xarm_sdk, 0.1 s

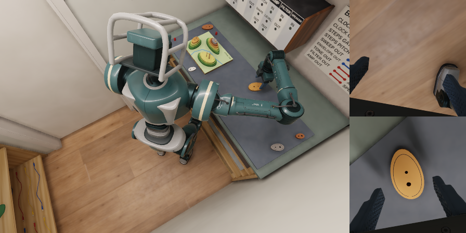R 387 -455 872, 0 0 -100, -90 -44 1, 72. L 153 362 340, 0 1 -100, 0 -100 -1, 110. Base. Camera -304 -264 1773, 33 21 -92, 36 -93 -8
right.set_servo_cartesian([386.5, -455.3, 871.6, 179.7, 0.0, -64.1])
right.set_gripper_position(558)
left.set_servo_cartesian([152.9, 362.4, 339.6, -179.7, -0.2, 0.0])
left.set_gripper_position(850)
base.move(0.0, 0.0, 0.0)

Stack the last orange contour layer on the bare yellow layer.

right.set_servo_cartesian([386.3, -454.4, 870.6, 179.7, 0.0, -63.6])
base.move(0.1, 0.1, 0.0)
